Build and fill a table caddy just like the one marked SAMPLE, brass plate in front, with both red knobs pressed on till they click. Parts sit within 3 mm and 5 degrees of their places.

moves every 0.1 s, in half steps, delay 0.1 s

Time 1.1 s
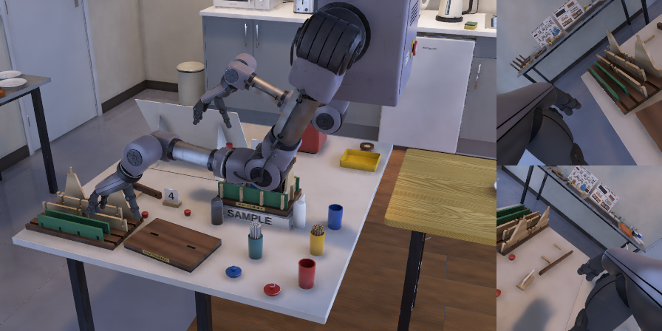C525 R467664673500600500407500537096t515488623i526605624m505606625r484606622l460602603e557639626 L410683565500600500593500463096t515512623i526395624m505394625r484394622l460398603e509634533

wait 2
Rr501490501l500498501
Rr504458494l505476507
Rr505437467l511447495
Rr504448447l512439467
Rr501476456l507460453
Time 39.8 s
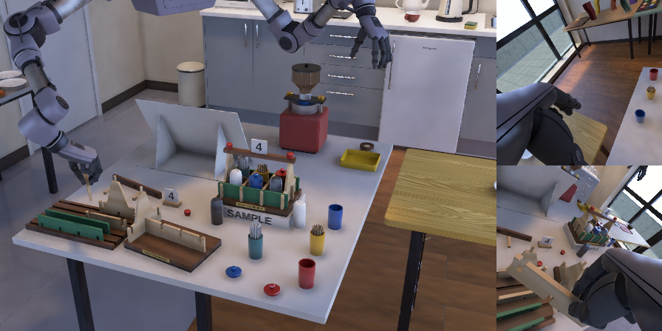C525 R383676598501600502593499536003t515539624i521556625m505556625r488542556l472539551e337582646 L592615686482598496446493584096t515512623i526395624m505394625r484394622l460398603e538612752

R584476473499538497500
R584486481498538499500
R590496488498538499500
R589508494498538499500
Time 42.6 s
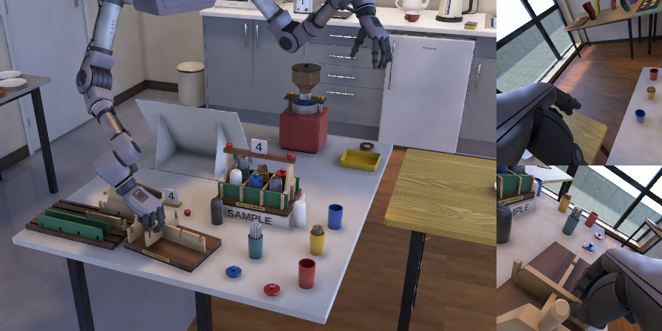C525 R427716595508599509588497453003t515538624i521556625m505556625r488542556l472539551e377625664 L592615687482598496446493584096t515512623i526395624m505394625r484394622l460398603e538612752

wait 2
Rt501514495i499492497m500493497r500501500l500501500
Rt500505498i500497499m500498499
Rt500499500i500501500m500501500r500499500l500499500
Rr500499500l500499500
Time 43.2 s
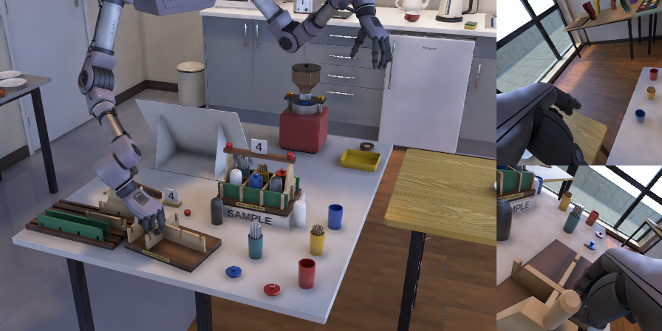C525 R427717595508599508588497453005t515537624i521557625m505556625r488542556l472540551e379625664 L592615686482598496446493584096t515512623i526395624m505394625r484394622l460398603e538612752

Ri500501500m500501500
Rt500499500i500501500m500501500
Rt500497500i500503500m500503500
Rt500494500i501505500m500505500r500499503l500500502
Rt500495500r500499505l500499505
Rt500497500i500502500r500498506l500499506
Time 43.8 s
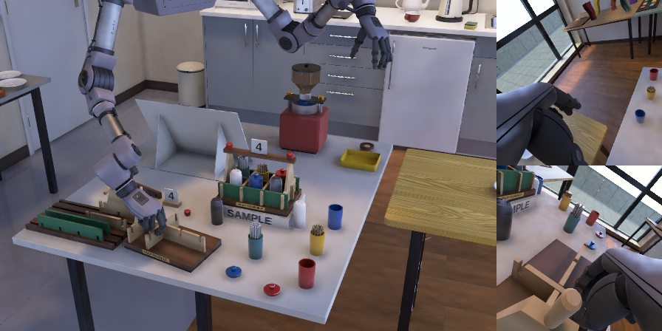C525 R427717595508599508588497453014t515533624i522562625m505561625r488541558l473539552e379625664 L592615686482598496446493584096t515512623i526395624m505394625r484394622l460398603e538612752

R500496500t500501500i500499500m500499500r500499506l500499505
R500478500500496500500t500501500m500499500r500500505l500500503
R500456500500492500500l500500502
R498438499499480502500
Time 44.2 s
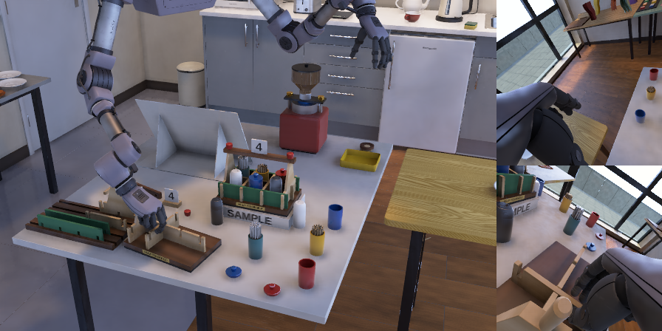C525 R427714595507599508589497455015t515532624i522562625m505561625r489540565l473538558e377625664 L592615687482598496446493584096t515512623i526395624m505394625r484394622l460398603e538612752

R497432501499470502500
R496430503499466502500
R493432505500464500500
R490434506500462500500
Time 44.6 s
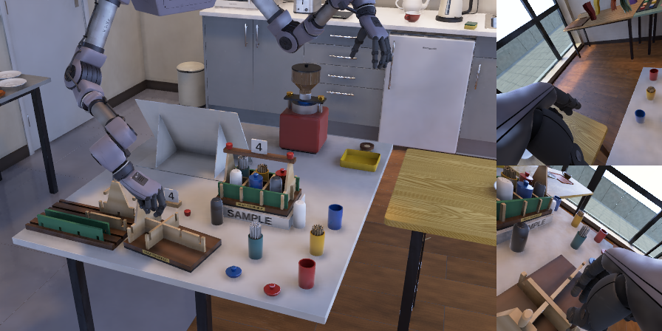C525 R427699595504600508597498475015t515532624i522562625m505561625r489540566l473538559e369622663 L592615686482598496446493584096t515512623i526395624m505394625r484394622l460398603e538612752

R486438506500464500500
R483442511498464499500
R477446515498464499500
R469456520499464502500
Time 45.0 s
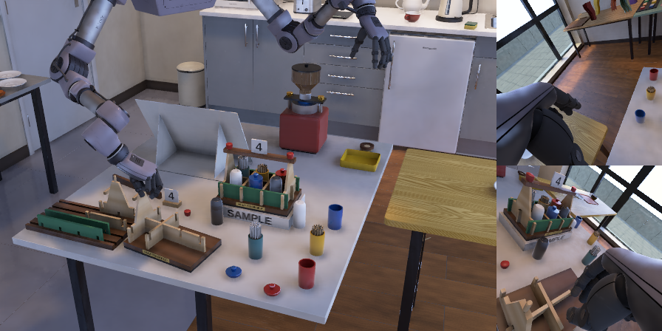C525 R423686597502600507600498502015t515532624i522562625m505561625r489540566l473538559e361615657 L592615686482598496446493584096t515512623i526395624m505394625r484394622l460398603e538612752

R463466524499464502500
R457480527500462500500
R452494527498462499500
R451508529498464499500
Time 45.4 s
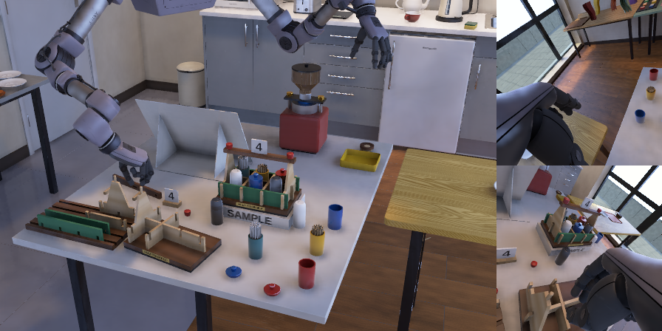C525 R415680602499600506596499529015t515532624i522562625m505561625r489540566l473538559e352607654 L592615686482598496446493584096t515512623i526395624m505394625r484394622l460398603e538612752

R454520528500464500500
R457528527500464500500
R460532525498464499500
R462536525498464499500
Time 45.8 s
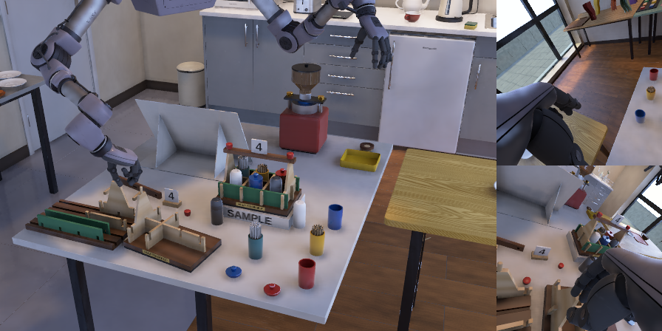C525 R405684608499600504585499553015t515532624i522562625m505561625r489540566l473538559e349605654 L592615686482598496446493584096t515512623i526395624m505394625r484394622l460398603e538612752

R463542524498464499500
R467546521498464499500
R467550521498464499500
R469552520497464501500
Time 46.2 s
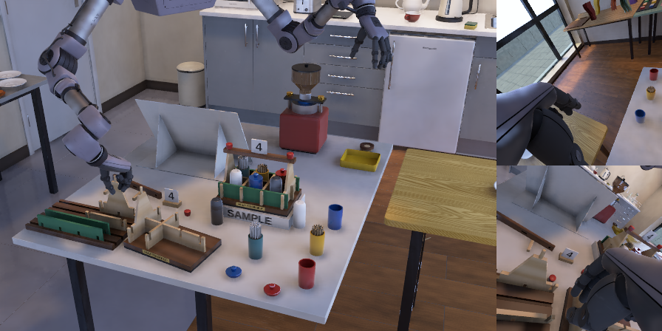C525 R397694613499600502567499574015t515532624i522562625m505561625r489540566l473538559e353610657 L592615686482598496446493584096t515512623i526395624m505394625r484394622l460398603e538612752

R470556518497464501500
R474560516498466499500
R477564513498466499500
R487556507499476502500
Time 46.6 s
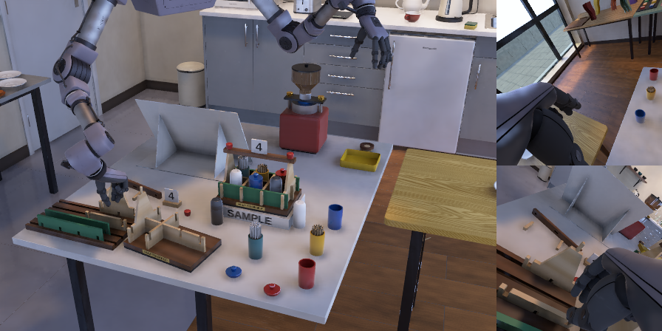C525 R391706617500600500545500589015t515532624i522562625m505561625r489540566l473538559e362617659 L592615686482598496446493584096t515512623i526395624m505394625r484394622l460398603e538612752

R496544503499486502500
R498526499
hold
hold
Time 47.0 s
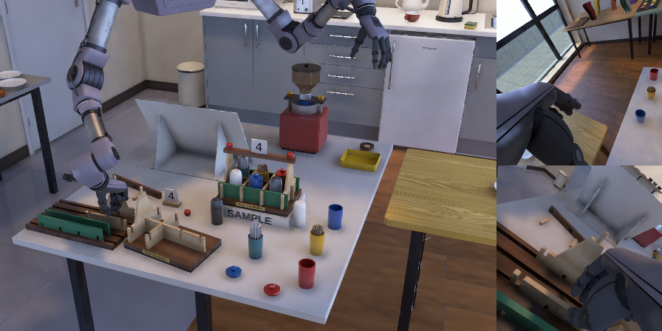C525 R390714618500600500537500593015t515532624i522562625m505561625r489540566l473538559e372621658 L592615686482598496446493584096t515512623i526395624m505394625r484394622l460398603e538612752

hold
R500514500
R500528500
R503532499
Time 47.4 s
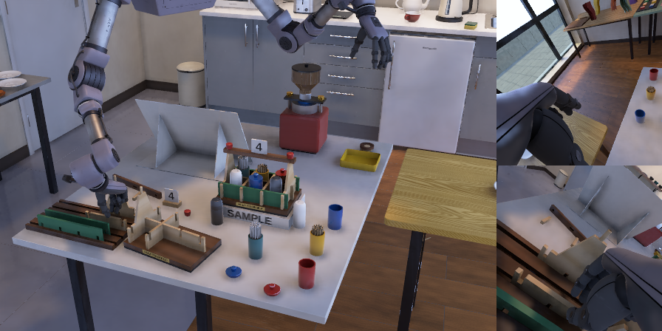C525 R390716618500600500537500593015t515532624i522562625m505561625r489540566l473538559e373621658 L592615686482598496446493584096t515512623i526395624m505394625r484394622l460398603e538612752

R501528498
R500516500
hold
hold
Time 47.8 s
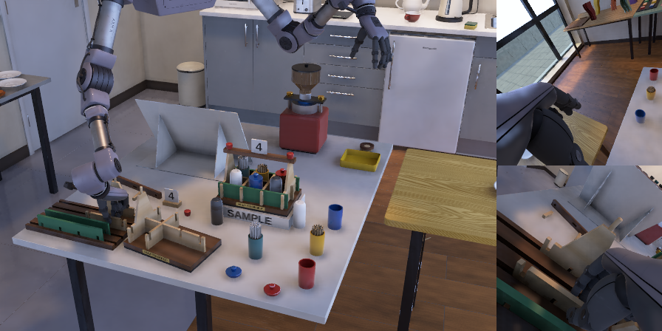C525 R390721618500600500537500593015t515532624i522562625m505561625r489540566l473538559e380622654 L592615686482598496446493584096t515512623i526395624m505394625r484394622l460398603e538612752

R498500499t500502500i500499500m500498500
Rt500505500i500496500m500495500
Rt500505500i500495500m500495500
Rt500505500i500495500m500495500
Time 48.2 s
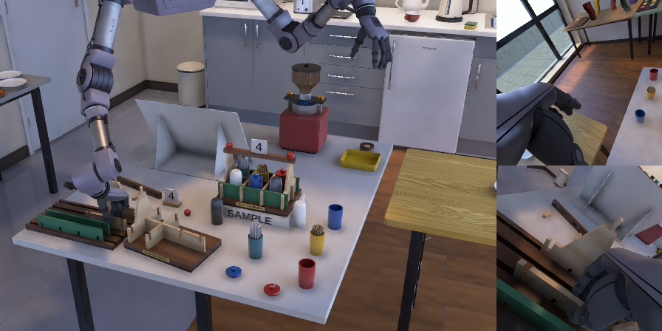C525 R390721618500600500537500593009t515535625i522560625m505558625r489540566l473538559e380622654 L592615686482598496446493584096t515512623i526395624m505394625r484394622l460398603e538612752

Rt500505500i500495500m500495500
Rt500500499i500495500m500500499
Rt501506498i500498499m500497498
Rt502514495i500495498m500494497r500500498l500500498
